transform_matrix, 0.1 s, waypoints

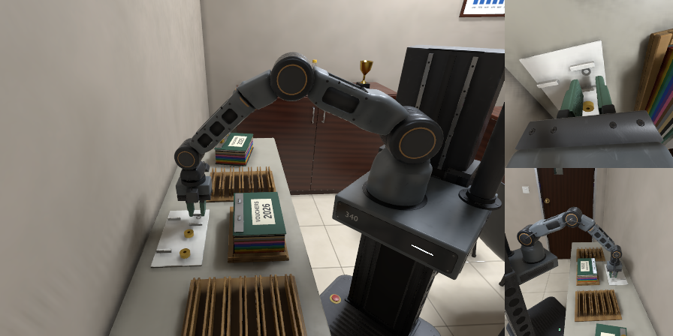R 404 -429 46, -1 0 -100, -73 69 1, 24. Base. Camera 785 213 569, -61 -64 -46, -72 69 -1
matrix: -0.686 -0.728 -0.006 0.404 -0.728 0.686 0.003 -0.429 0.002 0.006 -1.000 0.046; gripper: 0.024
base: 0.000 0.000 0.000

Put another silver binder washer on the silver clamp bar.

matrix: -0.667 -0.745 -0.004 0.405 -0.745 0.667 0.004 -0.430 0.000 0.006 -1.000 0.041
